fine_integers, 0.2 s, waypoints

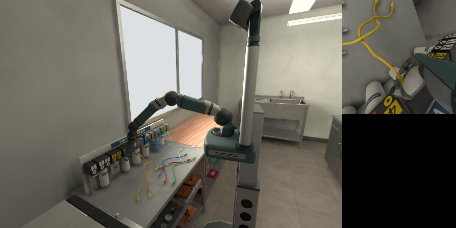R 720 51 171, 25 -57 -78, 13 82 -56, 12, tips 17 28 106, 17 67 107, 6 43 70. Base. Camera 0 1002 768, 36 -90 -25, -93 -36 -4
71962,5058,17071,661,27246,-8684,1211,1748,2778,10649,1750,6694,10735,643,4284,7006,0,0,0

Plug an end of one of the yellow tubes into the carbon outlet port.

71889,5244,17471,552,27262,-8711,1675,1668,2422,10598,1670,6891,10720,642,4330,7463,12,0,-10
